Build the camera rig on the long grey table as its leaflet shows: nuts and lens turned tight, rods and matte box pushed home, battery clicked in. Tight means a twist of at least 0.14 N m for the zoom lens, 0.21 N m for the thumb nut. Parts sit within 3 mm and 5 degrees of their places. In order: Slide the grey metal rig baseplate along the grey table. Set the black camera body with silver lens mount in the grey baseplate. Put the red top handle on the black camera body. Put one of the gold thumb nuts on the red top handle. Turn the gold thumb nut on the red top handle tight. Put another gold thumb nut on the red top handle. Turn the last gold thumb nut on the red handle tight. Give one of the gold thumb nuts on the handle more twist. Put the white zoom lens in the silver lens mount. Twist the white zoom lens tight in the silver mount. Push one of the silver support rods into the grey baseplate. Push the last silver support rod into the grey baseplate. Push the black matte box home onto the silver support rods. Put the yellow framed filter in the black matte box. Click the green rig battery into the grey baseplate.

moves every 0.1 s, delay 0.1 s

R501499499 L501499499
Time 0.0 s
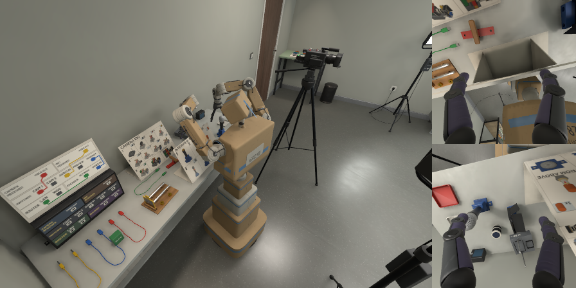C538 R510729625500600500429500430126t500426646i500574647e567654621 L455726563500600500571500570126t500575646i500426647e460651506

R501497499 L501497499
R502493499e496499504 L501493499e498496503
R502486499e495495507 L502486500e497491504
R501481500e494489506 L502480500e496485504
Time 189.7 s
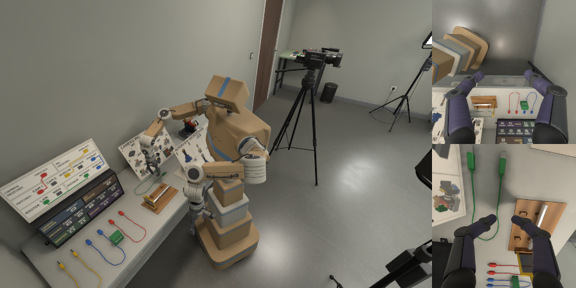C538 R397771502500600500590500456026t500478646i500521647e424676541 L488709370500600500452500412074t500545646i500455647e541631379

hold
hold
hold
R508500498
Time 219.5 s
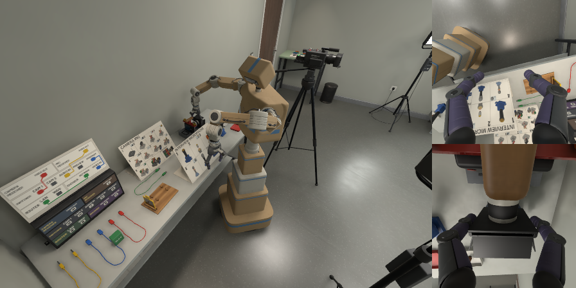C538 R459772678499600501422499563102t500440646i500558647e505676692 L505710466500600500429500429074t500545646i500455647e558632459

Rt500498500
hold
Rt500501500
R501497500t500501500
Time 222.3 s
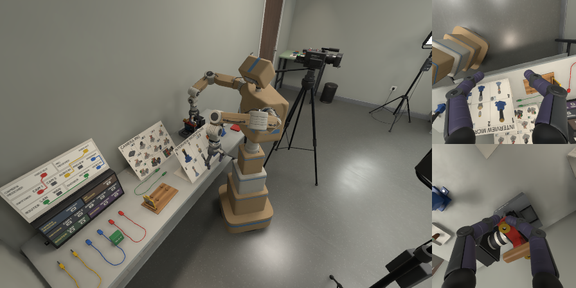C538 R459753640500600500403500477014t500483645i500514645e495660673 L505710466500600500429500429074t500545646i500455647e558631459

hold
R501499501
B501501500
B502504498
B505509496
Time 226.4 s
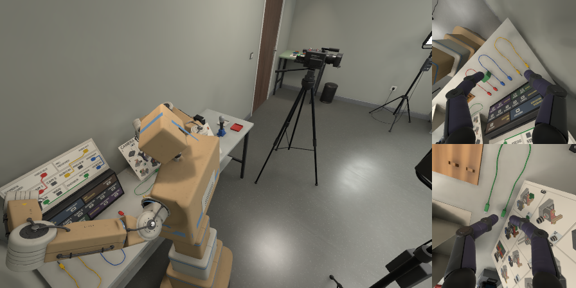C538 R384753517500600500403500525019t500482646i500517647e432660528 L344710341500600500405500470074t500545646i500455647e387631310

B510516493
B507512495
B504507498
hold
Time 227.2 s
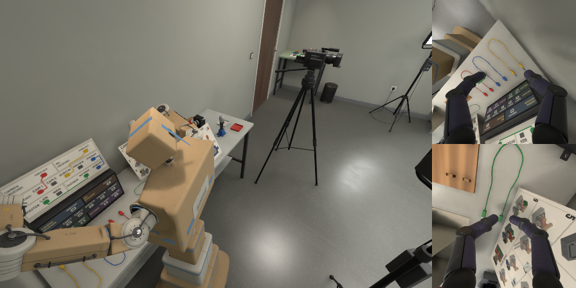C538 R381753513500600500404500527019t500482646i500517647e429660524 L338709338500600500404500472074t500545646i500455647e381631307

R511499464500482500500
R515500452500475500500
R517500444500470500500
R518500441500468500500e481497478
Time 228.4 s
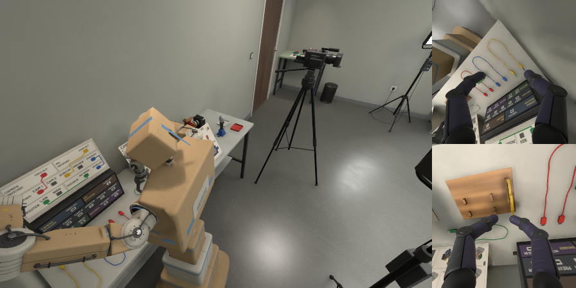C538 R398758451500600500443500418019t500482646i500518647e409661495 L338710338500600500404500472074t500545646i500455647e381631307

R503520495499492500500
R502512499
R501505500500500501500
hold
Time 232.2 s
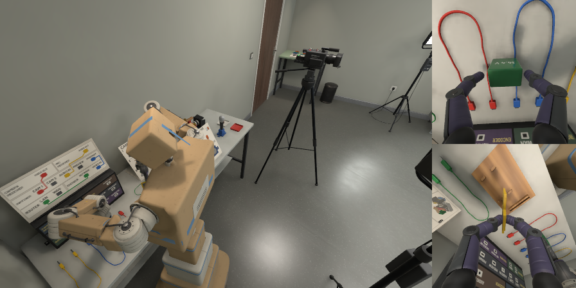C538 R399745466500600500534500406000t500493645i500507646e419646507 L365783395500600500443500418074t500545646i500455647e365678353

hold
hold
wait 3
R501498499 L500499498
L500499497
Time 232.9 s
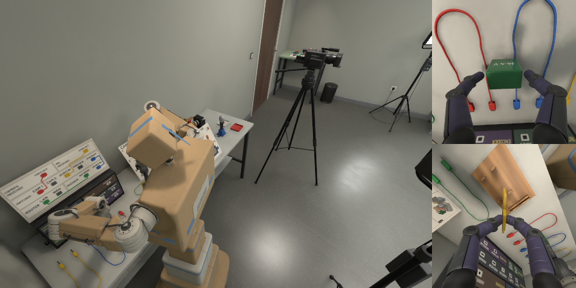C538 R399745466500600500534500406000t500493645i500507646e419646507 L365783394500600500443500418074t500545646i500455647e365678353

hold
L501499499
hold
hold
Lt500488500i500511500
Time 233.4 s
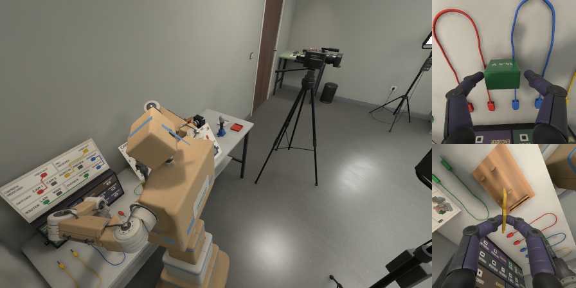C538 R399745466500600500534500406000t500493645i500507646e419645507 L364783394500600500443500418074t500545646i500455647e365678352

hold
Lt500488500i500512500
Lt500500499i500501500
Lt500492498i500515497
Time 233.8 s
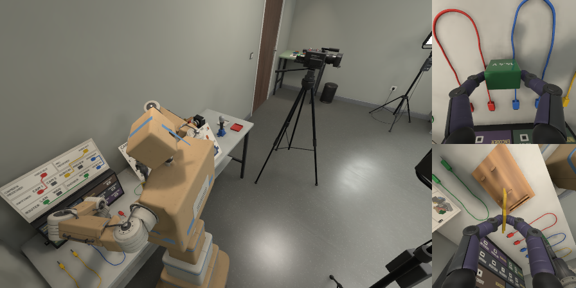C538 R399745466500600500534500406000t500493645i500507646e419645507 L364783394500600500443500418056t500535646i500463647e365678352

Lt500478493i500535488
Lt500465487i500550477
hold
R502497503500497500500 L501496499t500463486i500550476
R502495510500492500500 L501492499
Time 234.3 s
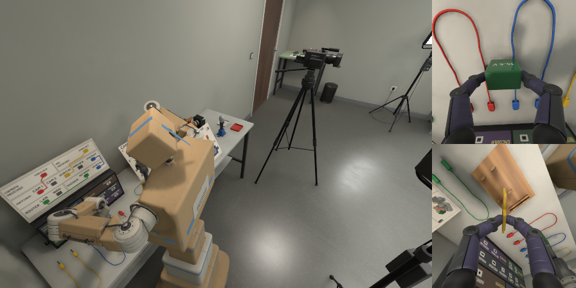C538 R399745467500600500535500406000t500493645i500507646e419645508 L364783394500600500443500418051t500533645i500466646e365678352

R503491523500484500500 L503485497500504500500
R505486537500475500500 L506478491500511500500
R507482547500468500500 L511475482500518500500
R507481552501465500500e535487530 L516476472500525500500
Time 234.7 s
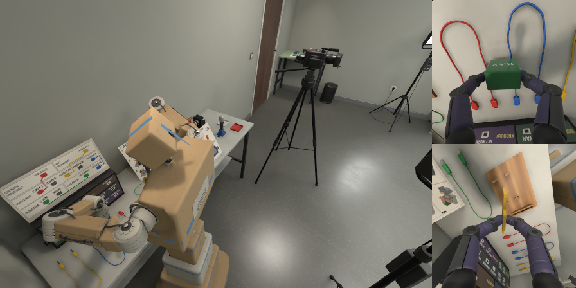C538 R400740480500600499563499422000t500493645i500507646e428642518 L366776390500600500432500427051t500533645i500465646e364672348

R507480554501463500500e537492530 L518481469499526500500
R506479553501463500500e536498528 L515488475499520500500
R506480552501463500500 L509494485500512499500
R506481552501464500500 L504497493500505499500
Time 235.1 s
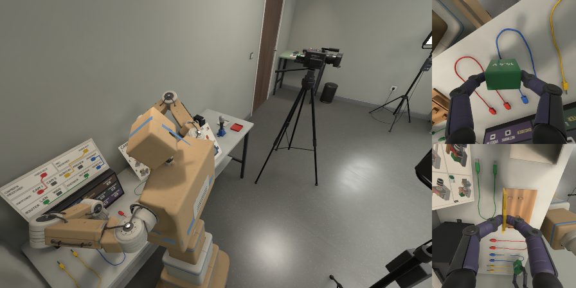C538 R402732502500600499593500464000t500493645i500507646e444640530 L372771380500600500414500449051t500533645i500465646e363666339

R505484543501470500500
R504488530501479500500
R503492517501487500500
R502496506501494500500
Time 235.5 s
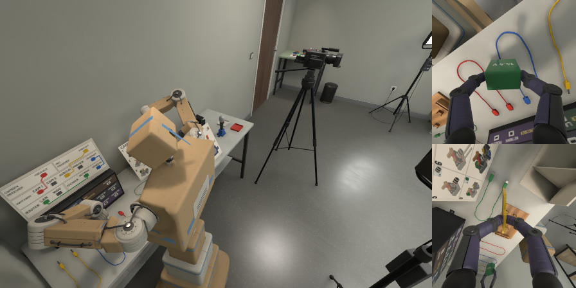C538 R404728517500600499600500496000t500493645i500507646e453639533 L372771380500600500413500450051t500533645i500465646e363666339

hold
hold
hold
hold
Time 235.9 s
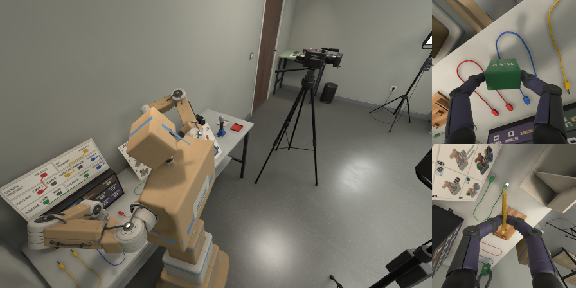C538 R404727517500600500600500497000t500493645i500507646e453639533 L372771380500600500413500450051t500533645i500465646e363666339

hold
R500498498
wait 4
B499498500
B498495501
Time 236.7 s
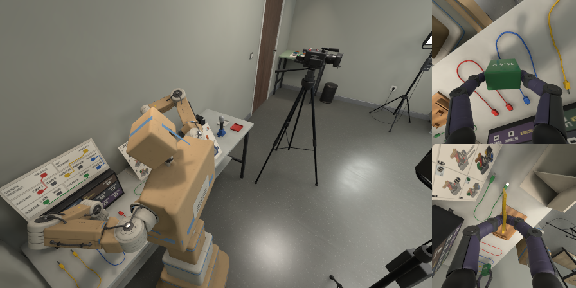C538 R404727517500600500600500497000t500493645i500507646e452639533 L372771380500600500413500450051t500533645i500465646e363666339

R502498499 B496490502
B494486503
B492481504
B490477505
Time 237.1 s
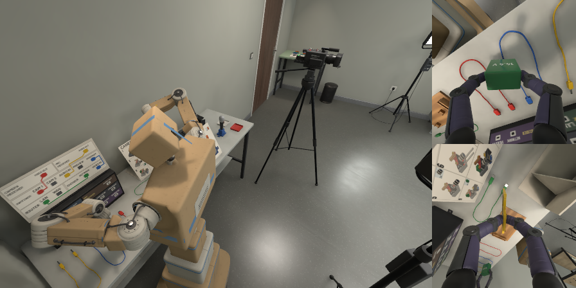C538 R406727520500600500600500498000t500493645i500507646e455639538 L375771383500600500414500449051t500533645i500465646e368666343

B488473506
B487469507
B486466508
B484462508
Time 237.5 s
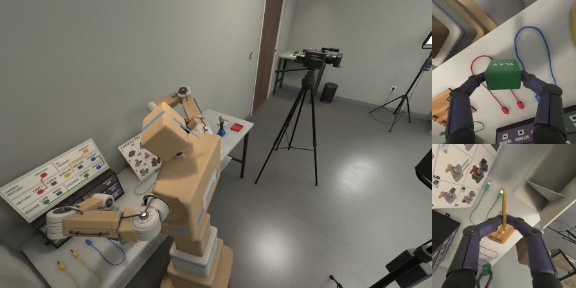C538 R412727528500600500600500500000t500493645i500507646e461639548 L384771391500600500415500448051t500533645i500465646e378666351

B482458509
B480454510
B480453510
B478449511
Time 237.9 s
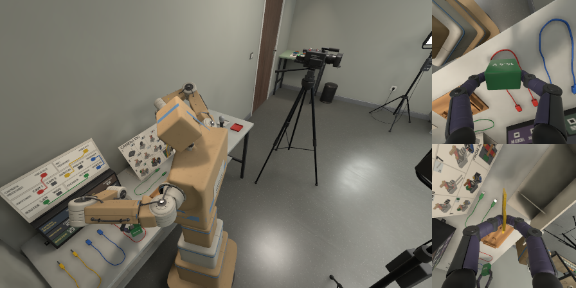C538 R421727541500600500600500502000t500493645i500507646e470639563 L396771403500600500416500446051t500533645i500465646e392666364

B478447511
B477446512
B476443512
B475442512
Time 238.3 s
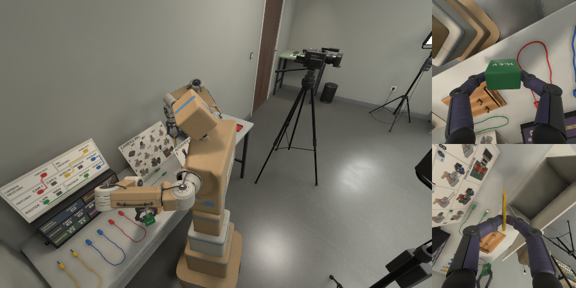C538 R432727558500600500600500506000t500493645i500507646e480639582 L412771420500600500418500443051t500533645i500465646e409666380

B475440513
B475440513
B475440513
B475440513
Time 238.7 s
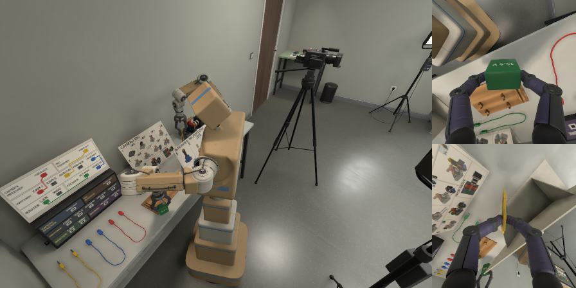C538 R444727578500600500600500509000t500493645i500507646e491639603 L428771439500600500420500440051t500533645i500465646e427666399

B474439513
B475440513
B475439513
B475441513
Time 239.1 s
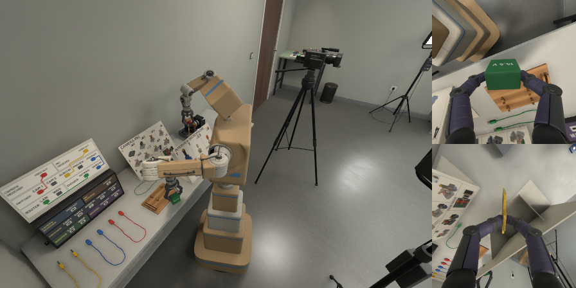C538 R454727598500600500599500513000t500493645i500507646e500639624 L444771458500600500422500437051t500533645i500465646e444666419

B475443512
B477445512
B478447511
B479449511
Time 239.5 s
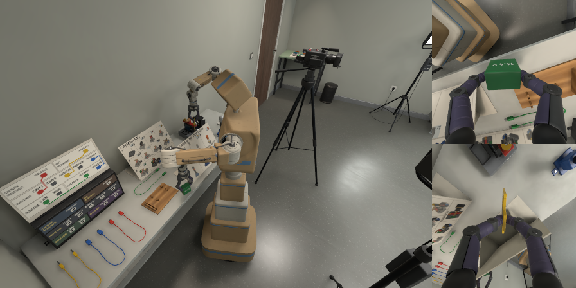C538 R464727617500600500599500516000t500493645i500507646e509639645 L459771477500600500425500434051t500533645i500465646e459666437

B479452510
B481455510
B482457509
B484461508
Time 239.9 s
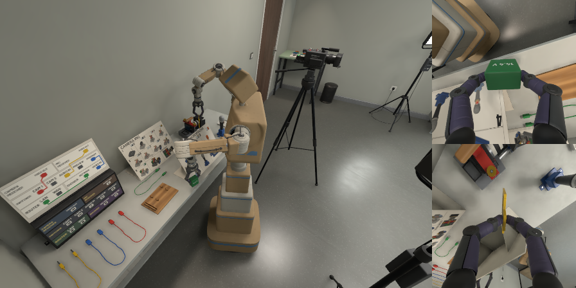C538 R471727633500600500598500519000t500493645i500507646e515639662 L470771493500600500427500432051t500533645i500465646e472666453

B485464508
B486468507
B488472506
B489476505
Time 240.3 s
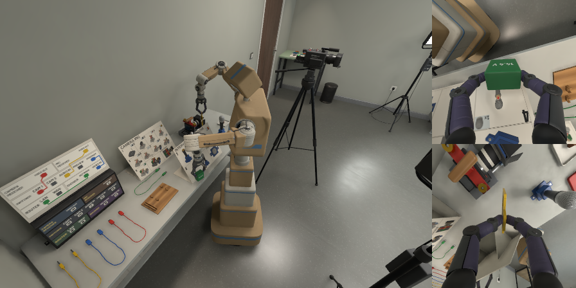C538 R476727645500600500598500521000t500493645i500507646e519639674 L478771505500600500428500431051t500533645i500465646e480666464

B491480505
B493484504
B496489502
B497493501
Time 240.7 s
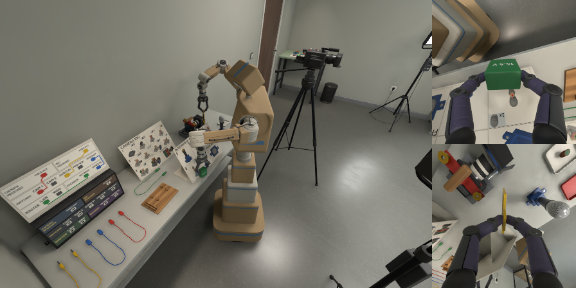C538 R479727652500600500597500523000t500493645i500507646e521639680 L482771512500600500429500430051t500533645i500465646e485666470

hold
hold
hold
hold
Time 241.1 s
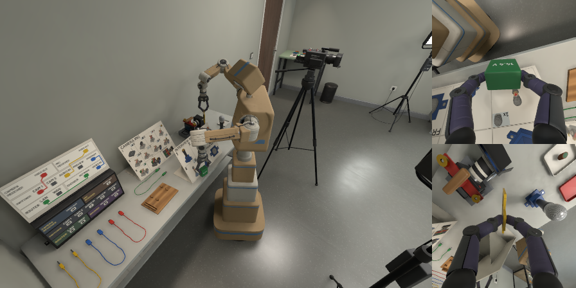C538 R479727653500600500597500523000t500493645i500507646e522639681 L483771512500600500429500430051t500533645i500465646e485666471

hold
R497498506500496500500
R492499513500491500500
R484500524500484500500
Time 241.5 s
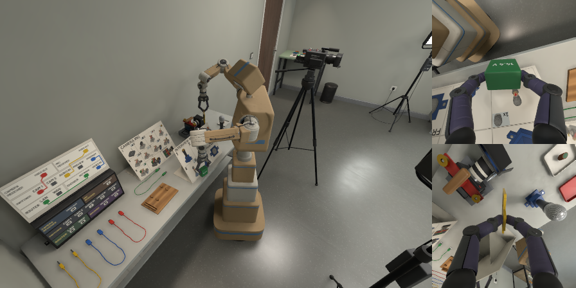C538 R478727654500600500596500526000t500493645i500507646e522639681 L483771513500600500429500430051t500533645i500465646e485666471

R477501533501478500500
R473503539501474500500e486507492
R472506541501472500500e481511489
R475509537501473500500e480515489
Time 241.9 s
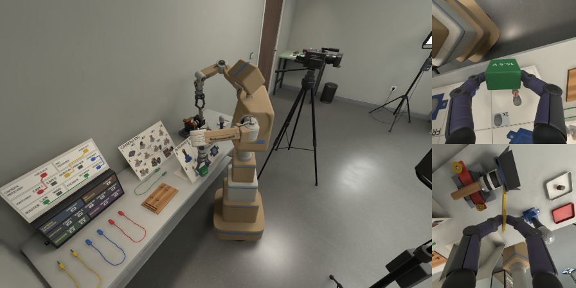C538 R468729669501600500583499555000t500493645i500507646e517642679 L483771513500600500429500430051t500533645i500465646e485666471

R480511530501476500500e481518490
R489510518501484501500e485515493
R496508507501491501500e491511496
R499504501
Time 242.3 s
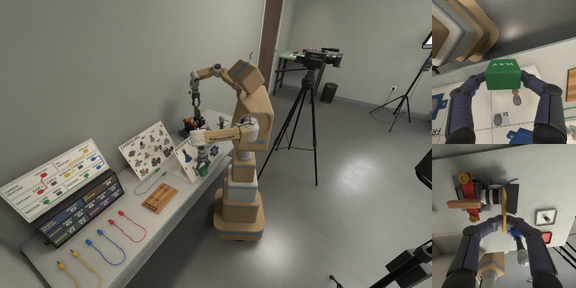C538 R460734680502600500564499576000t500493645i500507646e512647677 L483771513500600500429500430051t500533645i500465646e485666471

hold
hold
hold
R502498498501500500500
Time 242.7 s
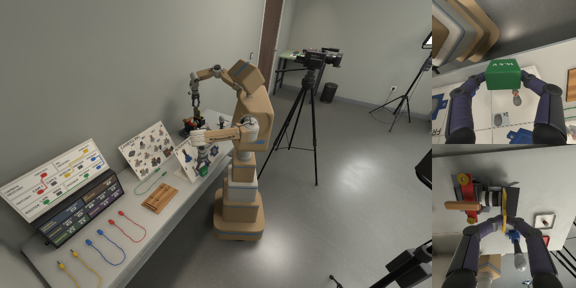C538 R460735680501600501563499578000t500493645i500507646e512648677 L483771513500600500429500430051t500533645i500465646e485666471

R502498498501500499500
hold
hold
Rt500530480i500456464
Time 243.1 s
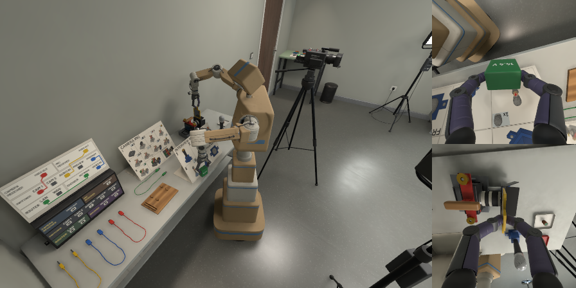C538 R460735680502600502563497578000t500493645i500507646e511648676 L483771513500600500429500430051t500533645i500465646e485666471

hold
hold
R503498499
hold
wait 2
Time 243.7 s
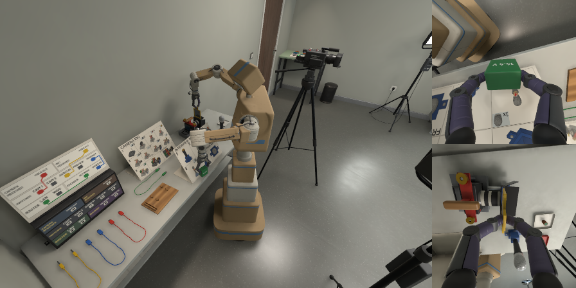C538 R461735680502600502563497578000t500493645i500507646e512648676 L483771513500600500429500430051t500533645i500465646e485666471

R501500498
R501502498
R501504498
R502504499
R502502499
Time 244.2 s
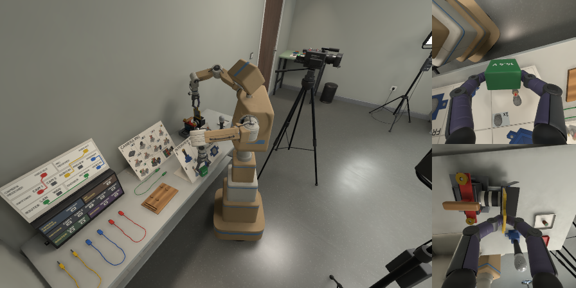C538 R460736680502600502563497578000t500493645i500507646e511649676 L483771513500600500429500430051t500533645i500465646e485666471

hold
hold
R502502498500499500500
R502507498
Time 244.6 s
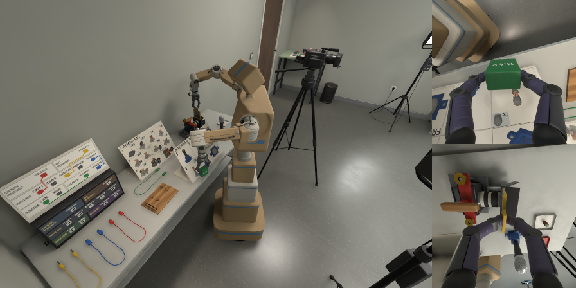C538 R460738680502600502563497578000t500493645i500507646e511649676 L483771513500600500429500430051t500533645i500465646e485666471

R502516498
R501522499e495518500
R501527499e494523500
R501529499e494526500
